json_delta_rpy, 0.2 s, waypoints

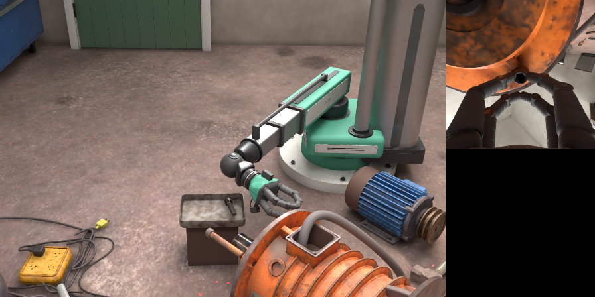R 235 764 310, -71 70 -13, -66 -71 -23, 16, tips 18 -16 145, 18 16 145, -18 5 140, -18 -6 141. Camera 349 1907 1184, 6 -86 -51, -100 -6 -1

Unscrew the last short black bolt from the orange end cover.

{"arm": {"position": {"x": -2.0, "y": -0.9, "z": 0.0}, "rotation": {"roll": 4.5, "pitch": -4.4, "yaw": -0.2}, "grip": 0.01, "thumb": {"thumb_x": -0.1, "thumb_y": 21.7, "thumb_z": -10.0}, "index": {"index_x": 0.0, "index_y": -32.1, "index_z": -16.0}, "middle": {"middle_x": 0.0, "middle_y": -18.3, "middle_z": -10.8}, "ring": {"ring_x": 0.0, "ring_y": 18.9, "ring_z": -10.7}}}
